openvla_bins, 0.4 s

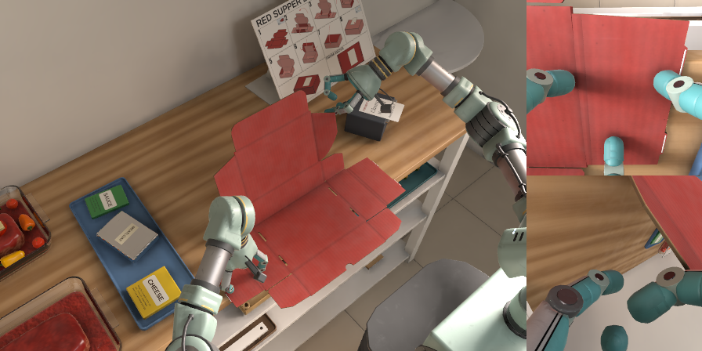R 171 -168 1284, -74 60 31, -56 -30 -77, 10, tips 0 0 147, 17 10 109, -16 10 109. L -59 226 1152, 1 62 78, -38 73 -57, 70, tips 0 43 147, 37 -21 147, -37 -22 147. Base. Camera 1058, -1 -63 -78

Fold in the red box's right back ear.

130 126 136 131 128 126 18 128 128 128 128 128 128 128 128 128 128 128 128 128 128 128 133 128 128 128 128 128 128 128 129 128 128 128 128
